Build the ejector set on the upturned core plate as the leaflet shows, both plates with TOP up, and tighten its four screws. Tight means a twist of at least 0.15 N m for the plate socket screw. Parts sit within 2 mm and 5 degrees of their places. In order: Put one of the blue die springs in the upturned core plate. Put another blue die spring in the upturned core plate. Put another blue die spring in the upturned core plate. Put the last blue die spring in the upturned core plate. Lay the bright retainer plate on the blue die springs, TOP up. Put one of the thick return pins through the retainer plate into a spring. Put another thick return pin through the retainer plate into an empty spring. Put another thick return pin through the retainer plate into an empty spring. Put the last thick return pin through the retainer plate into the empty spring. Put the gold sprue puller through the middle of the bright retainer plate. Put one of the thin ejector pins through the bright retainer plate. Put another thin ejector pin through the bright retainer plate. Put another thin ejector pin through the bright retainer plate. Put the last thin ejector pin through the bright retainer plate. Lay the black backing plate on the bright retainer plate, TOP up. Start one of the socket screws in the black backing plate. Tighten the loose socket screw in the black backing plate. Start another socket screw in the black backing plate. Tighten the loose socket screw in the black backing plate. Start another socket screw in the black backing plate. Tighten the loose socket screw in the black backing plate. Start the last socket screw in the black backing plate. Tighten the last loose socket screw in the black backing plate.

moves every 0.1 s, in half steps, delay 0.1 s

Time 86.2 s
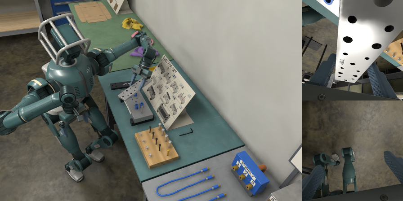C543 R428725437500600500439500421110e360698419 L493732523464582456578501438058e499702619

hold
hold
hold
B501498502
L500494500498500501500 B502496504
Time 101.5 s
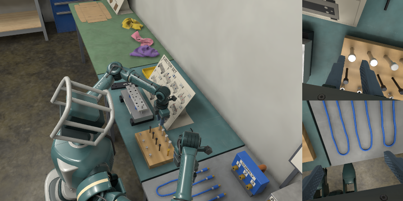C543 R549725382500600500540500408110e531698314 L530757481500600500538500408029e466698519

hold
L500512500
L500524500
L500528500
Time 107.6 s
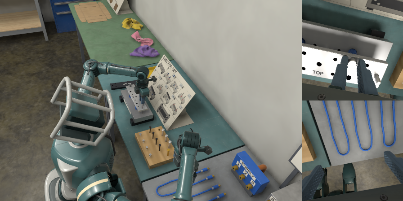C543 R549725382500600500540500408110e531698314 L503755518499600500538501407021e431706534

hold
L500486500
L502464499
L512458482500500500508
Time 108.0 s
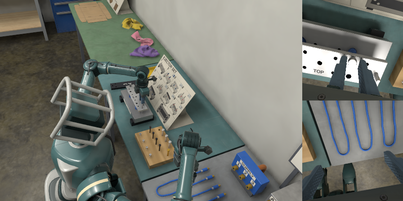C543 R549725382500600500540500408110e531698314 L503752518499600500538501407021e431705534

L528472455
L543492434
L550508422e563476480
L552518419e567478475
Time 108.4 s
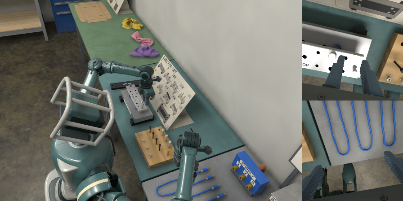C543 R549725382500600500540500408110e531698314 L510748508499600501538501407029e438701532

L552522419e571486473
L552522419e570490469
L554520417e571490463
L552520419499500498500e571494459
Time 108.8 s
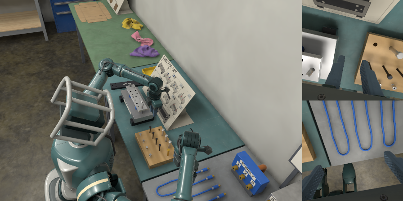C543 R549725382500600500540500408110e531698314 L523753488499600501538501407029e458697524

L552520419e570500457
L546518427e563502457
L537514443e547500462
L524510463
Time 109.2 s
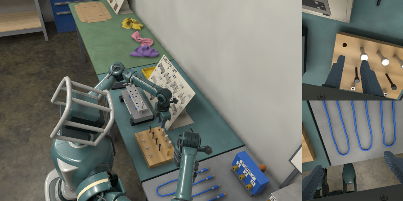C543 R549725382500600500540500408110e531698314 L533757472499600500538501407029e472697514

L509504485
hold
hold
L501500502
L501506502
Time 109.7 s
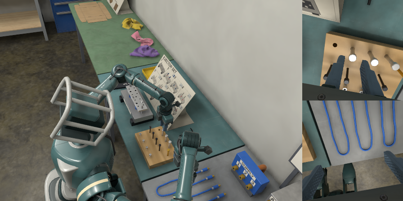C543 R549725382500600500540500408110e531698314 L534757470499600500538500407029e474697513

L501518502
L500526500
L500524500
L500518500
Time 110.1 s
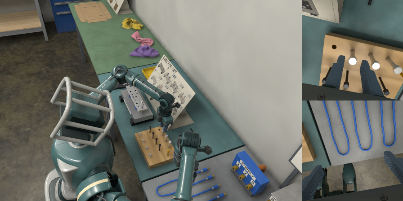C543 R549725382500600500540500408110e531698314 L535761470499600500538500407029e474698513

hold
hold
L500498500499500498471
hold
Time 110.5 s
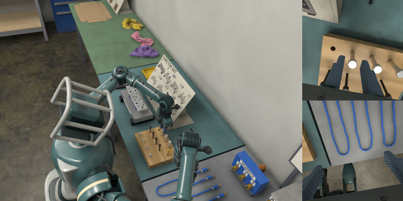C543 R549725382500600500540500408110e531698314 L535763470499600500538500407029e474700514

hold
hold
hold
hold
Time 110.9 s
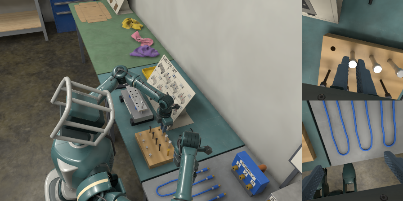C543 R549725382500600500540500408110e531698314 L535763470500600500538500407014e474700514

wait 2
L500472500
L500442500
L500420500e492462488
L500412500e491458487
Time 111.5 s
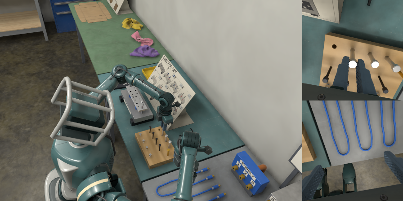C543 R549725382500600500540500408110e531698314 L535757470500600500538500407014e473697514

L498408504e491462487
L493412507e488468489
L481418519e477470498
L470426534e465476513
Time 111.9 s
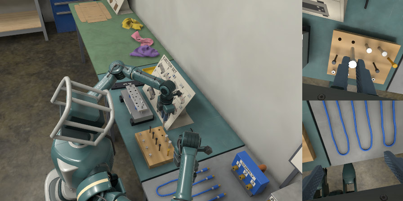C543 R549725382500600500540500408110e531698314 L534737471500600500538500407014e471689511

L452444558e447486532
L436470575e432500546
L429492582e423514555
L427506583e422524553
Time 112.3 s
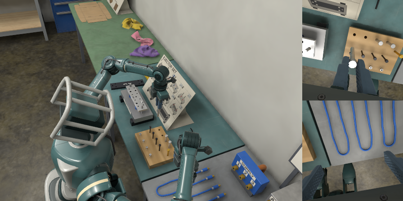C543 R549725382500600500540500408110e531698314 L524725482501600500538499407014e459686517

L427514583e420532549
L428516585e420534542
L427514583e420536535
L430514579e425536527
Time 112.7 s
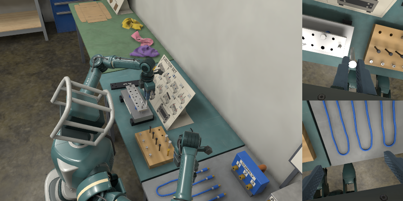C543 R549725382500600500540500408110e531698314 L508727501501600499538499407014e441693528

L445518562
L463520543501500502500
L483514521
hold
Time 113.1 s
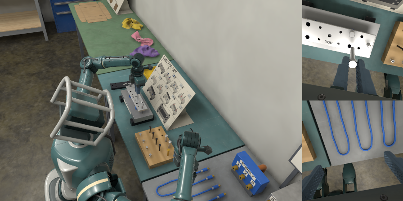C543 R549725382500600500540500408110e531698314 L495732515500600500538500407014e427701533

hold
hold
L503508501
L503518501
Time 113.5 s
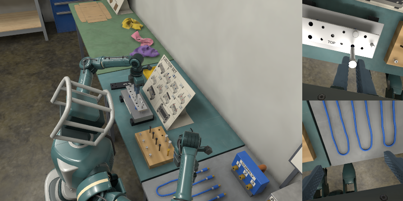C543 R549725382500600500540500408110e531698314 L495732515500600500538500407014e427701533

L501518502
L500512500
L500510500
L500510500
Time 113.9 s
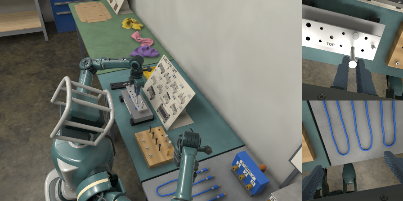C543 R549725382500600500540500408110e531698314 L496735515500600500538500407014e426702534

L500506500
hold
hold
L500520500
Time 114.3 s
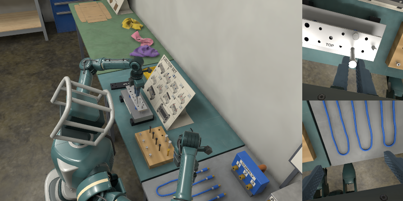C543 R549725382500600500540500408110e531698314 L496737515500600500538500407014e426703534

L500540500
L500548500
L500548500
L500548500
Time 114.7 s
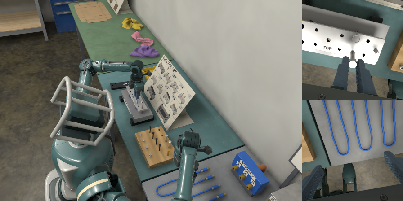C543 R549725382500600500540500408110e531698314 L496744515500600500538500407014e425705535

L500544500
L500534500
L500522500
L500510500
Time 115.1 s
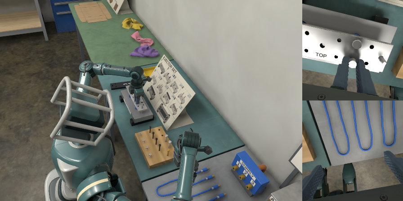C543 R549725382500600500540500408110e531698314 L495754515500600500538500407014e424709535

hold
hold
L500502500500500500510
L500502500500500500507
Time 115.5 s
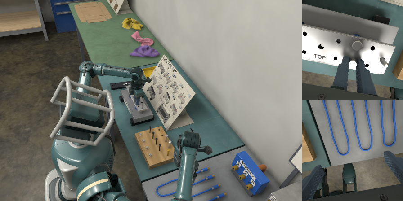C543 R549725382500600500540500408110e531698314 L496754515500600500538500407014e424709535

hold
hold
L500486500
L502462499e504478495
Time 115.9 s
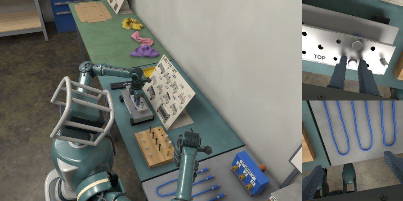C543 R549725382500600500540500408110e531698314 L495754515500600500538500407021e424709535

L514452484500500500508e519468492
L532460460
L546480439
L556504425
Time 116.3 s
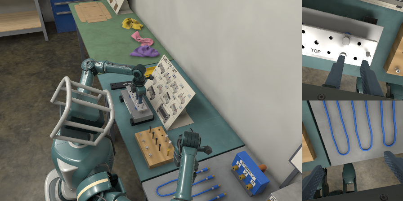C543 R549725382500600500540500408110e531698314 L502745508500600500538500407029e432702533

L560518420
L561520422e580476472
L561520422
L562520419
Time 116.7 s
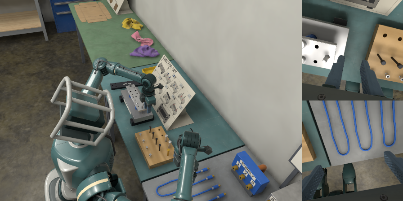C543 R549725382500600500540500408110e531698314 L513749493499600500538500407029e446699529

L564520418
L563520421
L561520422e577494445
L561520422e573496440
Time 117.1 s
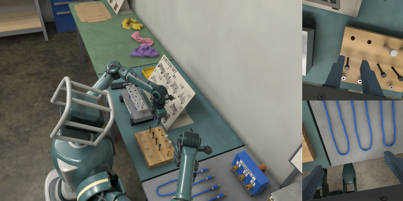C543 R549725382500600500540500408110e531698314 L527753475499600500538500407029e464697520

L554518429e564502444
L546516442e551506453
L528510463
L512504485
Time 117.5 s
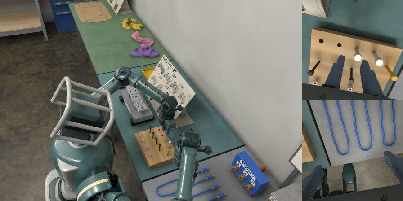C543 R549725382500600500540500408110e531698314 L538757461499600500538500407029e479697508

L503500498
hold
hold
L500512500
L501524502
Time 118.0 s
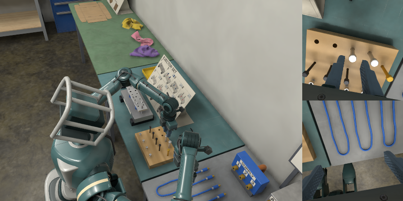C543 R549725382500600500540500408110e531698314 L539757460500600500538500407029e481698506

L501526502
L500522500
hold
L500504500
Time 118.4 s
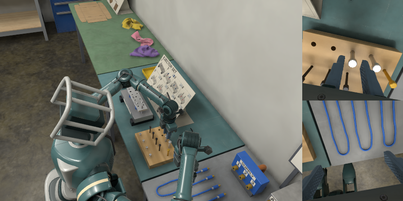C543 R549725382500600500540500408110e531698314 L539762460500600500538500407029e481700507

hold
L500500500500500500471
hold
hold
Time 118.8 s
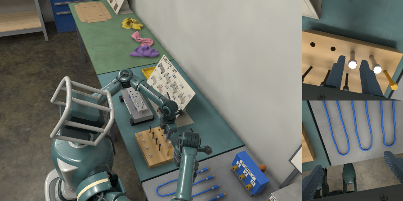C543 R549725382500600500540500408110e531698314 L539763460500600500538500407023e481700507

hold
hold
hold
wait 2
L500472500
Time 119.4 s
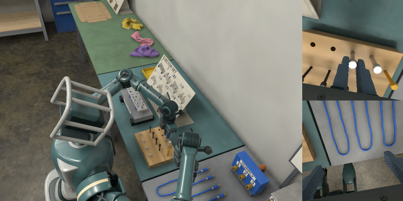C543 R549725382500600500540500408110e531698314 L539763460500600500538500407014e481700507

L500440500
L500420500e489462490
L500412500e489458486
L498410501e490462485
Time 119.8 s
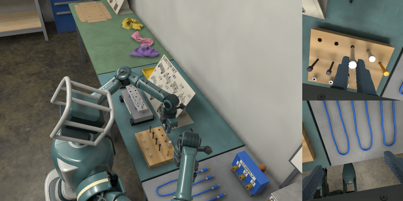C543 R549725382500600500540500408110e531698314 L539747460500600500538500407014e479693505

L496410505e490466488
L490414518e482468495
L481424534e472472509
L468446561e457484533
